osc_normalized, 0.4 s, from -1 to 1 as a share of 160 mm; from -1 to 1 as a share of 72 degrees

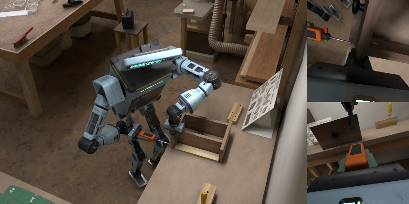R 238 -107 787, 88 47 1, 47 -88 -1, 42. L 401 -14 870, 0 0 -100, 86 51 0, 18. Base. Camera 1375 -778 2312, -62 40 -68, 58 81 -5

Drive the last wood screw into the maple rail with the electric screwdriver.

[-0.056, -0.031, -0.013, 0.000, 0.000, 0.000, 0.41, 0.024, 0.018, 0.000, 0.000, 0.000, 0.000, 1.00, 0.000, 0.000, 0.000]
